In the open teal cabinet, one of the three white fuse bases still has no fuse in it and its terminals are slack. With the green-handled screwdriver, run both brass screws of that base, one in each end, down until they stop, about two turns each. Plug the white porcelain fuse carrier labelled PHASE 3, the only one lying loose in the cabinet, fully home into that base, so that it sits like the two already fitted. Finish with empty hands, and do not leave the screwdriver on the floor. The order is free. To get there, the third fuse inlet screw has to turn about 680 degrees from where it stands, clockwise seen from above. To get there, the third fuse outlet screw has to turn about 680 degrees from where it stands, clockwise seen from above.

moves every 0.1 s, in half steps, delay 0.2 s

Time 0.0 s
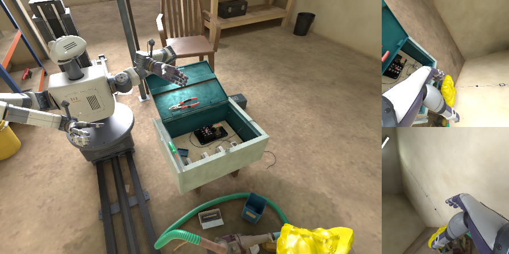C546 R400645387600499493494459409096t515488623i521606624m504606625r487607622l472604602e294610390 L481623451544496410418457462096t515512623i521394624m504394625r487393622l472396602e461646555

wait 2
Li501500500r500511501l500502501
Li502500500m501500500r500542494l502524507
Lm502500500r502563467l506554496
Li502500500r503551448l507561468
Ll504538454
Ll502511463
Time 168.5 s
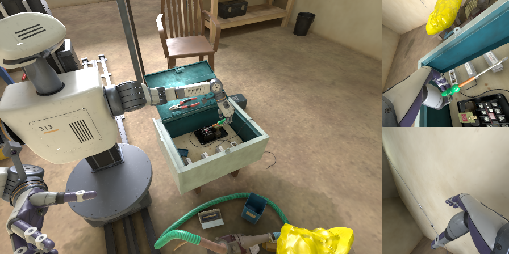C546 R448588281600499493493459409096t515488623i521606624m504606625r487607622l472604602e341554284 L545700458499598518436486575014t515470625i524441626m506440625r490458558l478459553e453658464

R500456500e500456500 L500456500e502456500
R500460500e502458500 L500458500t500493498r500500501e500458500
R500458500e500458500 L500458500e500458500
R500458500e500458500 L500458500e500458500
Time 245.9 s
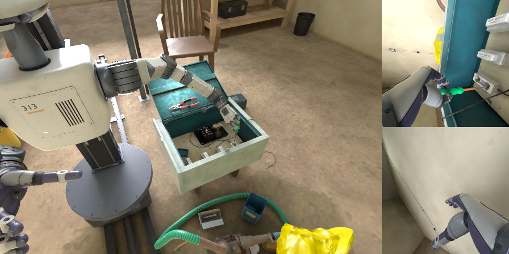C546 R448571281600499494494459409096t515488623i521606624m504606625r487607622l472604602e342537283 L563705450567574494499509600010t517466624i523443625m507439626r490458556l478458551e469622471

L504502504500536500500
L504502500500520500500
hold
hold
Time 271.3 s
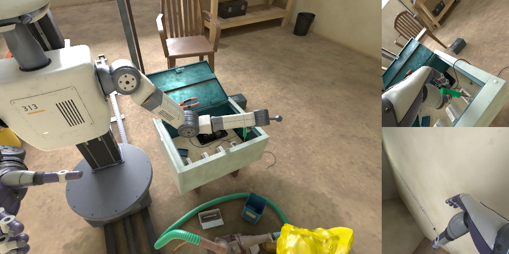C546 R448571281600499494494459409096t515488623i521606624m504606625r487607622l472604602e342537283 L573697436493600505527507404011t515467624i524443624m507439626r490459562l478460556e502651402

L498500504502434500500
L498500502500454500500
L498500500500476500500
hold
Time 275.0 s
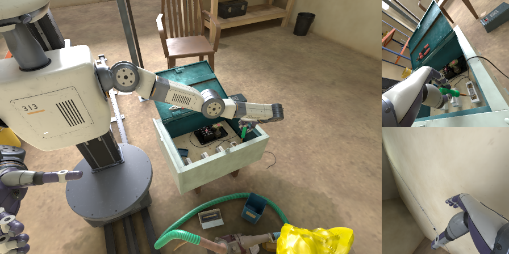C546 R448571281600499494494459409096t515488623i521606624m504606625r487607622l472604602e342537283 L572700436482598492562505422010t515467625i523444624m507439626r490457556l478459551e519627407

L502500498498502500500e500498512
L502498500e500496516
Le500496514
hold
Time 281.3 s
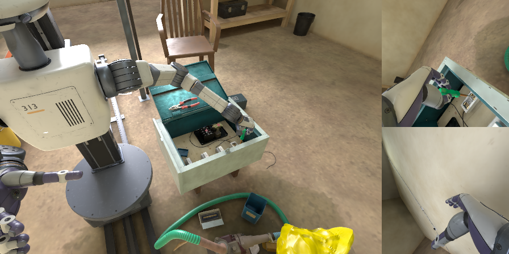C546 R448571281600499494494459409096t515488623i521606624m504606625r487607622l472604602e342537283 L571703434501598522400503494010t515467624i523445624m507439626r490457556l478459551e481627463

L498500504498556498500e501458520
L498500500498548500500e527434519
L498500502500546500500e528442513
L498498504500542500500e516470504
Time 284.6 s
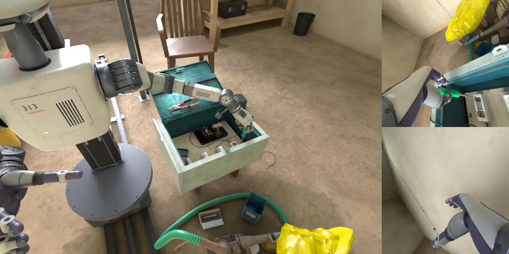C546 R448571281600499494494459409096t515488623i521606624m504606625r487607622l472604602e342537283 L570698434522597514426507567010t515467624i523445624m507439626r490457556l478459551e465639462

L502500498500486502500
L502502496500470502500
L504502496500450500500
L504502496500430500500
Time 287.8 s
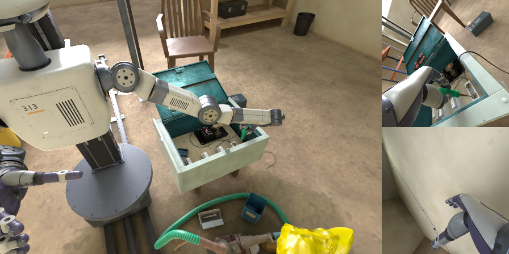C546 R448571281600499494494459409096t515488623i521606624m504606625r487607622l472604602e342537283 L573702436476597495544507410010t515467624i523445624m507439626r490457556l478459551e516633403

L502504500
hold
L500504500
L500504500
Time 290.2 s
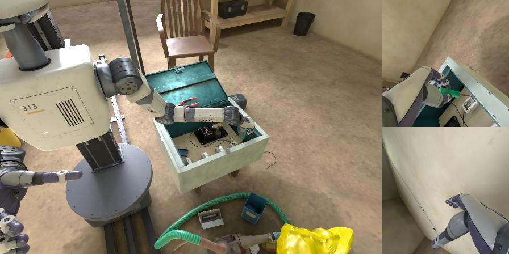C546 R448571281600499494494459409096t515488623i521606624m504606625r487607622l472604602e342537283 L571703434504597525400506493009t515467625i523445624m506440626r490457556l478459551e464659440

L492504506498578500500
L494504506498574500500
L496504508498570500500e532422553
L496504510498568500500e531456521
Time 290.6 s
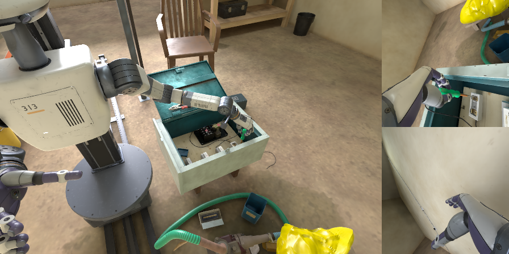C546 R448571281600499494494459409096t515488623i521606624m504606625r487607622l472604602e342537283 L570703434517597519413506550009t515467625i523445624m506440626r490457556l478459551e465641460

L496504510498572502500e534488497
L498504508498578502500e547502479
L500504506498584500500
L502504506498590500500
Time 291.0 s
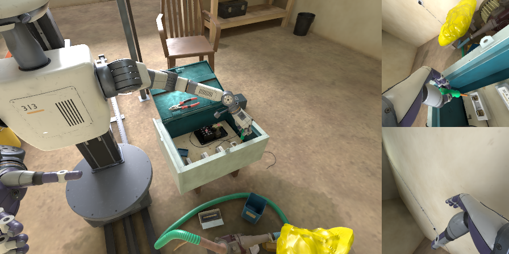C546 R448571281600499494494459409096t515488623i521606624m504606625r487607622l472604602e342537283 L570703435523597508448505585009t515467625i523445624m506440626r490457556l478459551e472636462

L502504506498580500500
L500504504500558500500
L500502504500536500500t499492497
hold
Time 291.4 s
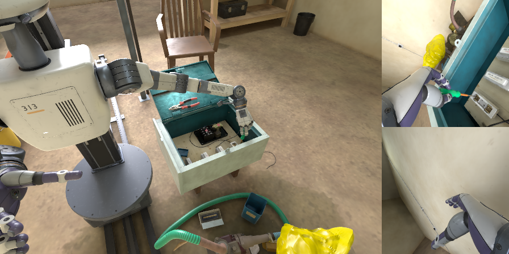C546 R448571281600499494494459409096t515488623i521606624m504606625r487607622l472604602e342537283 L570703436524597493503506600009t515467625i523445624m506440626r490457556l478459551e488634454

hold
hold
L500494500
L500488500
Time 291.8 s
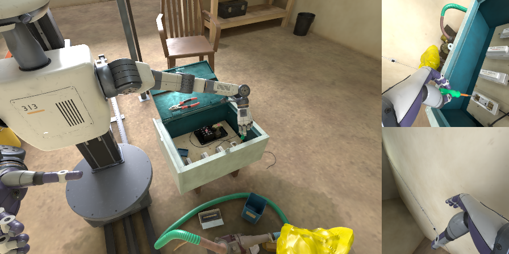C546 R448571281600499494494459409096t515488623i521606624m504606625r487607622l472604602e342537283 L570703436524597490514507599009t515467624i523445624m506440626r490457556l478459551e490633453

L500486500500488500500
L500490498500470500500
L498490496500444498500e429510542
L498486494500424496500
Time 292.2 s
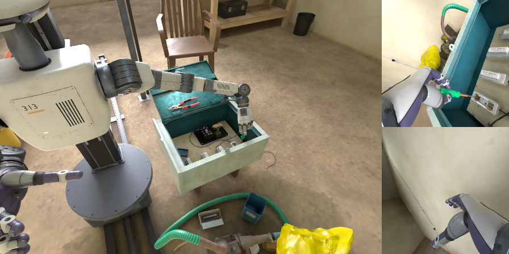C546 R448571281600499494494459409096t515488623i521606624m504606625r487607622l472604602e342537283 L570701436524597491511506599009t515467624i523445624m506440626r490457556l478459551e489632454

L498488494500416496500
L500494490500418496500e429514522
L502498490500434496500e452516509
L504498492500452496500e472512503
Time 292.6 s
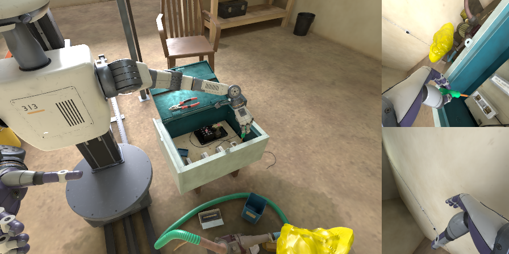C546 R448571281600499494494459409096t515488623i521606624m504606625r487607622l472604602e342537283 L570699436526596506457505590009t515467624i523445624m506440626r490457556l478459551e470635463

L502498496500474498500e488502504
L500500498500490498500
L500500498
hold
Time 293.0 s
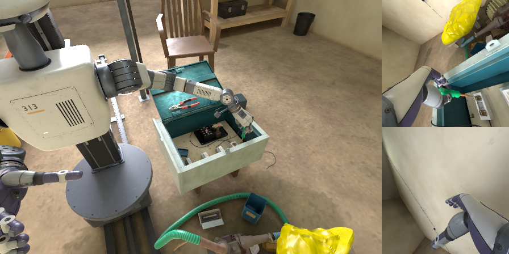C546 R448571281600499494494459409096t515488623i521606624m504606625r487607622l472604602e342537283 L570699435524596514433506574009t515467624i523445624m506440626r490457556l478459551e467636464

hold
hold
L502500500500486500500
L502502498500470502500
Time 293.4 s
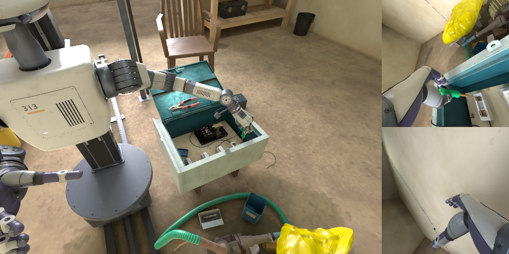C546 R448571281600499494494459409096t515488623i521606624m504606625r487607622l472604602e342537283 L570699434525596514432507573009t515467624i523445624m506440626r490457556l478459551e466636464

L504502494500450502500
L506502494500436500500e480570447
L510502496500424498500
L510502498500416498500
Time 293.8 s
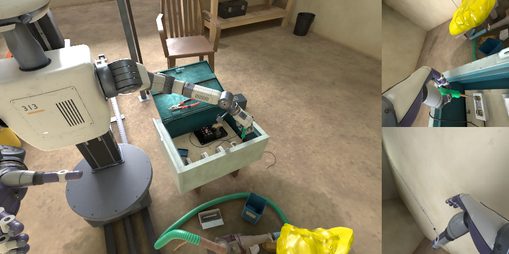C546 R448571281600499494494459409096t515488623i521606624m504606625r487607622l472604602e342537283 L571699434518596521413506548009t515467624i523445624m506440626r490457556l478459551e464644459

L510502498500410500500
L510502498500408500500
L510502500500408500500
L508502502502408500500
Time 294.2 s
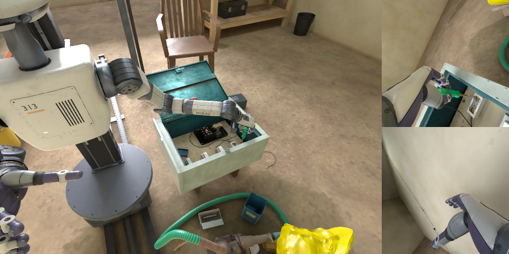C546 R448571281600499494494459409096t515488623i521606624m504606625r487607622l472604602e342537283 L573700434503596526401507488009t515467624i523445624m506440626r490457556l478459551e466660437

L508502504502408500500e571510408
L508502504502408500500e578494418
L506502506500408500500e584480424
L504502506500408502500
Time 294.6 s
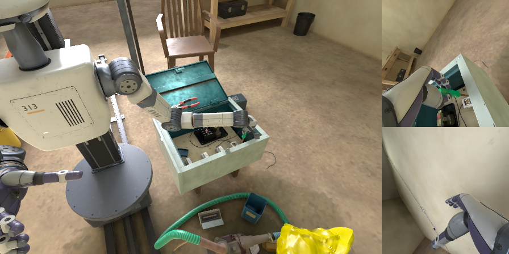C546 R448571281600499494494459409096t515488623i521606624m504606625r487607622l472604602e342537283 L574701435487597523429507430009t515467624i523445624m506440626r490457556l478459551e479663418

L502504506500408502500
L500502506502408502500
L498502506502414502500
L498502506500422500500
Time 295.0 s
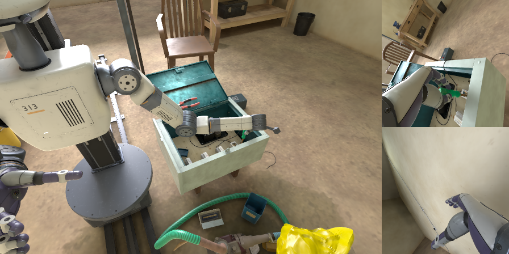C546 R448571281600499494494459409096t515488623i521606624m504606625r487607622l472604602e342537283 L574701436476597510487507401009t515467624i523445624m506440626r490457556l478459551e498654405

L498502504500430500500
L498500504500444500500
L500498502500460500500
L498500500500476500500
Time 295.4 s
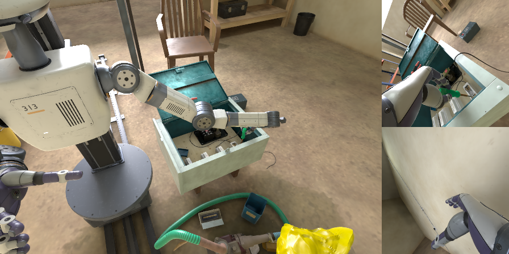C546 R448571281600499494494459409096t515488623i521606624m504606625r487607622l472604602e342537283 L573702436474597499532507406009t515467624i523445624m506440626r490457556l478459551e511641402

L496498500500488500500e528448513
L496502500m500507497
L500500502
hold
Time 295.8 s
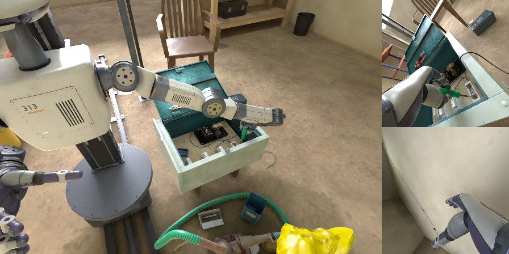C546 R448571281600499494494459409096t515488623i521606624m504606625r487607622l472604602e342536283 L573702436475597495547508412009t515467624i523445624m506440626r490457556l478459551e520625405

hold
hold
L498502498t499491497m500508496e500508498
L498504498t499490497e496510496
L498504498e504500500
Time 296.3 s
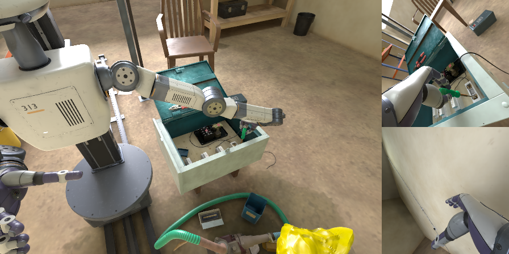C546 R448571281600499494494459409096t515488623i521606624m504606625r487607622l472604602e342537283 L573702436475597495546507412009t515467624i523445624m506440626r490457556l478459551e521625405

L498504500e508488502
L498504502e500502500
L496504500e492526498
L498504498e492520498
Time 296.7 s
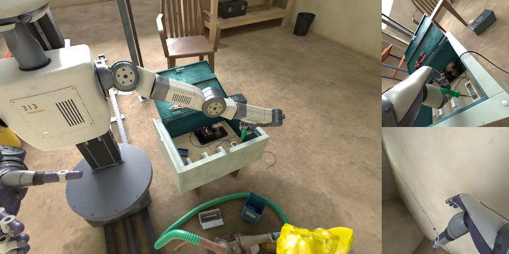C546 R448571281600499494494459409096t515488623i521606624m504606625r487607622l472604602e342537283 L572703436475597495546507412009t515467624i523445624m507440626r490457556l478459551e520625405

Le500500502
L500502500
hold
hold
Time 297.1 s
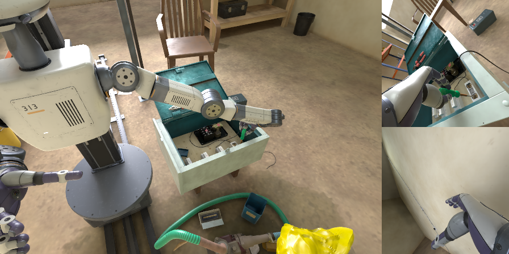C546 R448571281600499494494459409096t515488623i521606624m504606625r487607622l472604602e342537283 L572703436475597495546508412009t515467624i523445624m507440626r490457556l478459551e520627405

hold
L502500500
L502496500
hold
hold
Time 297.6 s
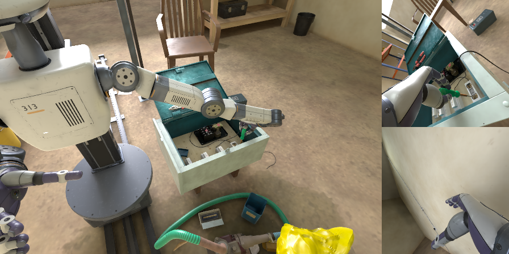C546 R448571281600499494494459409096t515488623i521606624m504606625r487607622l472604602e342537283 L572703436475597495546507412009t515467624i523445624m507440626r490457556l478459551e520626405

L500498500
hold
hold
hold
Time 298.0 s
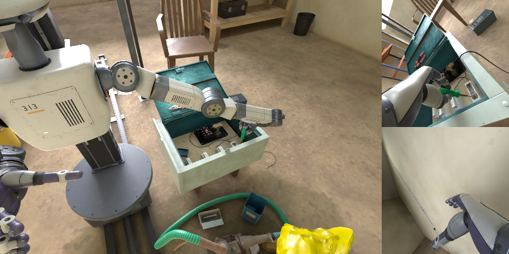C546 R448571281600499494494459409096t515488623i521606624m504606625r487607622l472604602e342537283 L573703436475597495546507412009t515467624i523445624m507440626r490457556l478459551e520626405

L502500498500510500500
L502500498500520500500
L500500498500520502500
L502498498500516500500
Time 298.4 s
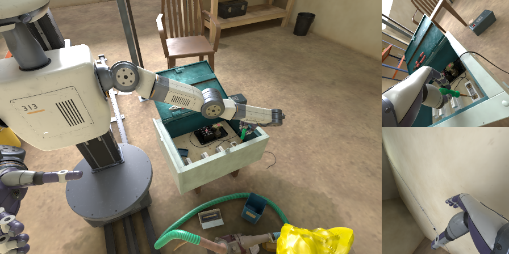C546 R448571281600499494494459409096t515488623i521606624m504606625r487607622l472604602e342537283 L573702436475597496542507410009t515467624i523445624m507440626r490457556l478459551e516633405

hold
L500500500500504500500
hold
L500500500
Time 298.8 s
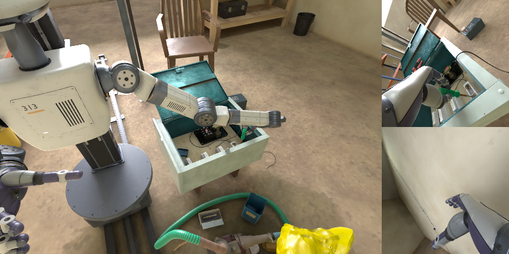C546 R448571281600499494494459409096t515488623i521606624m504606625r487607622l472604602e342537283 L573702436474597498534507406009t515467624i523445624m507440626r490457556l478459551e513638405

hold
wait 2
L502502498
L502504498
L502504500
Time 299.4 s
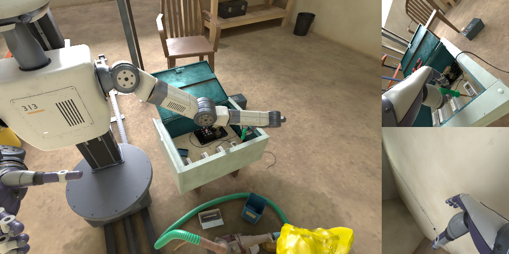C546 R448571281600499494494459409096t515488623i521606624m504606625r487607622l472604602e342537283 L573702436474597498533507406009t515467624i523445624m507440626r490457556l478459551e513638405

Lt501490498
L502502500
L500504500
hold
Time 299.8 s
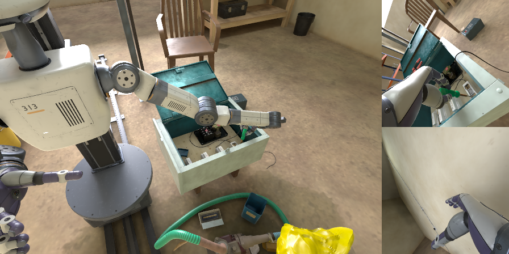C546 R448571281600499494494459409096t515488623i521606624m504606625r487607622l472604602e342537283 L573703436474597499533508406009t515467625i523445624m507440626r490457556l478459551e514636404

hold
hold
L500504498500514500500
L500504496500530500500
L496504494500554500500
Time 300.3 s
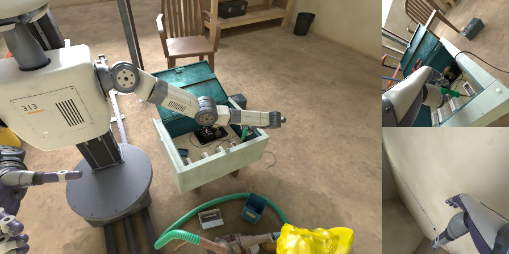C546 R448571281600499494494459409096t515488623i521606624m504606625r487607622l472604602e342537283 L574703436474597499533507406009t515467625i523445624m507440626r490457556l478459551e513638404

L494504492500572500500
L492504490500586502500
L492506490500592502500
L490506492500594500500
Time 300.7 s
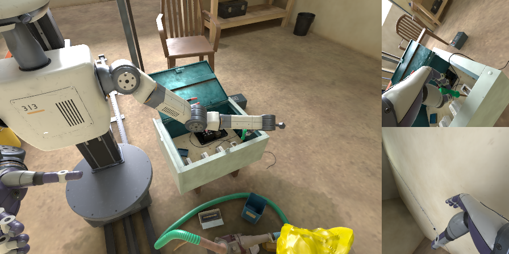C546 R448571281600499494494459409096t515488623i521606624m504606625r487607622l472604602e342537283 L573703435476597509492507401009t515467625i523445624m507440626r490457556l478459551e497654409

L488504494500592500500
L488504496500592500500
L488504496500594500500e417502594
L486504498500592500500e425484602
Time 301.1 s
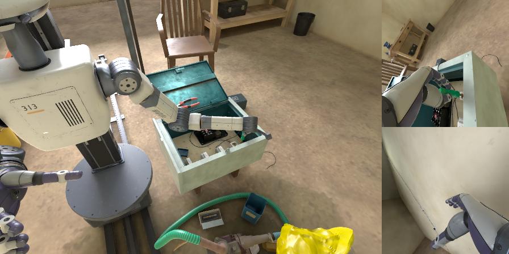C546 R448571281600499494494459409096t515488623i521606624m504606625r487607622l472604602e342537283 L572703434486596522433507426009t515467625i523445624m507440626r490457556l478459551e478662424

L486504502500594500500
L486504504498594500500
L488504506498594500500
L490504506498588500500
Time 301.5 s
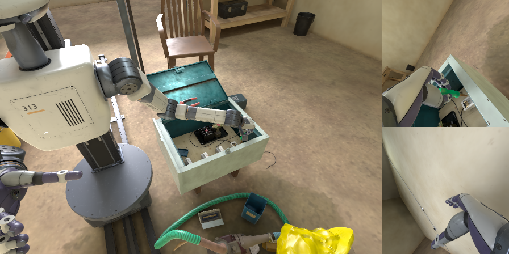C546 R448571281600499494494459409096t515488623i521606624m504606625r487607622l472604602e342537283 L571703433503596527402507483009t515467625i523445624m507440626r490457556l478459551e465656444

L490504506498582500500
L492504508498570500500t499490497m499507497
L494504508498554500500e530412553
L496504506498536500500e521450525
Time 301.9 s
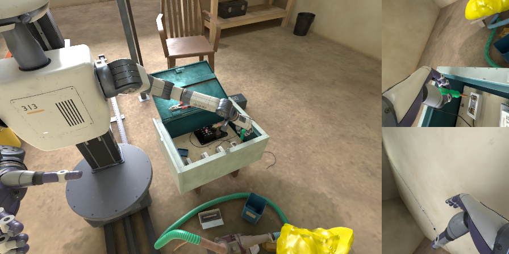C546 R448571281600499494494459409096t515488623i521606624m504606625r487607622l472604602e342537283 L569703434517596521410507542009t515467625i523445624m507440626r490457556l478459551e466636464

L498504504
hold
hold
L498504502500512502500e504496502
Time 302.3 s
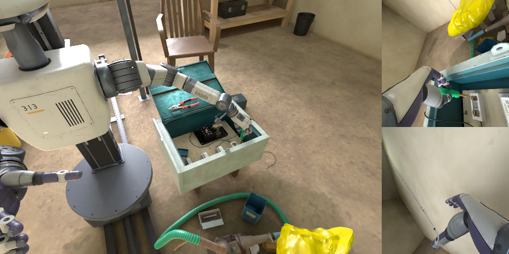C546 R448571281600499494494459409096t515488623i521606624m504606625r487607622l472604602e342537283 L569703434521596516421508560009t515466625i523445624m506440626r490457556l478459551e468630467

L498504504500526502500e508494500
L498504506500540502500e504508494
L498504508500550500500e501536478
L498504508500556500500e505552466
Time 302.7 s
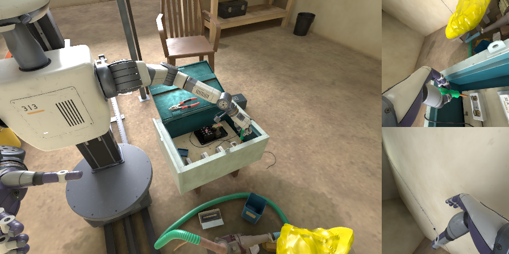C546 R448571281600499494494459409096t515488623i521606624m504606625r487607622l472604602e342537283 L569703435522597513428507569009t515466625i523445624m506440626r490457556l478459551e469629467

L496504508500566500500e527538463
L498504508498576500500e555514466
L500504508498580500500
L502504508500574500500
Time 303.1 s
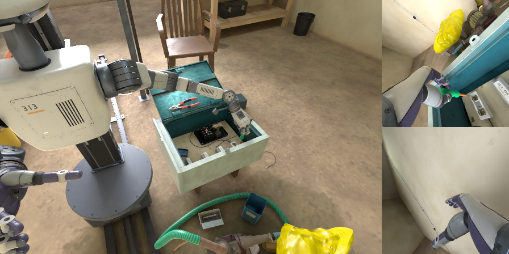C546 R448571281600499494494459409096t515488623i521606624m504606625r487607622l472604602e342537283 L569703436526597505457507590009t515466625i523445624m506440626r490457556l478459551e471636462

L502504506500558502500
L502504504500538502500
L500504504500520502500
L500504502
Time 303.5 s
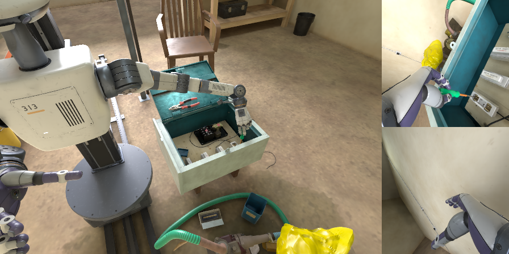C546 R448571281600499494494459409096t515488623i521606624m504606625r487607622l472604602e342537283 L569703437525596491506507600009t514466625i523445624m506440626r490457556l478459551e486634455

hold
hold
L498496500
L498488500500498500500
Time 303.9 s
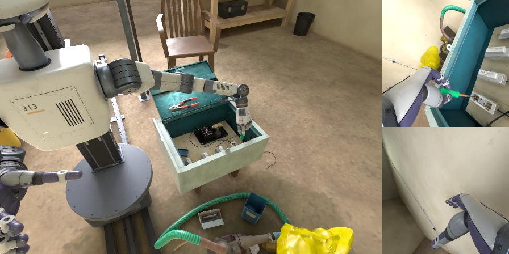C546 R448571281600499494494459409096t515488623i521606624m504606625r487607622l472604602e342537283 L569703437524597489514508599009t514466625i523445624m506440626r490457556l478459551e490633453

L500488498500486500500
L500490496502468500500
L500488490502440500500
L502486488500418500500e413506545
